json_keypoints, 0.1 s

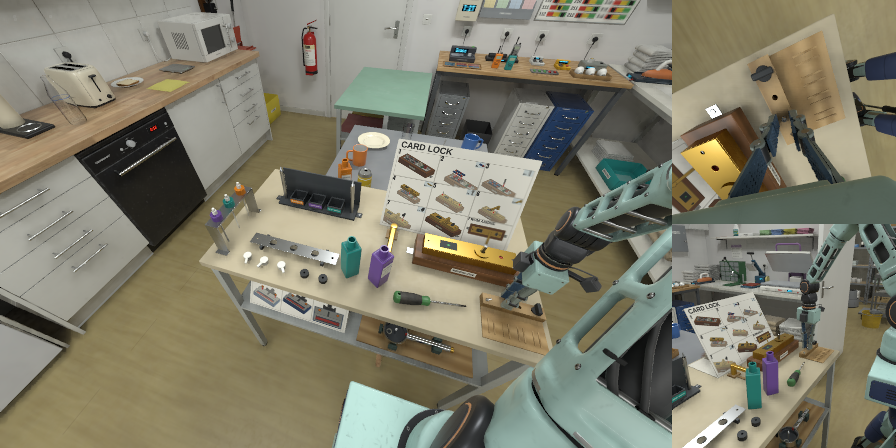R 436 -190 48, 0 0 -100, -99 14 0, 20. Base. Camera -4 159 681, 65 20 -73, 30 -95 0
{"arm": {"points": [436.3, -189.5, 167.6, 455.7, -192.4, 47.5, 415.9, -186.6, 47.6]}, "base": [0.0, 0.0, 0.000]}

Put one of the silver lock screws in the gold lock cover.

{"arm": {"points": [435.8, -190.1, 168.0, 455.6, -192.4, 48.0, 415.8, -186.5, 48.1]}}
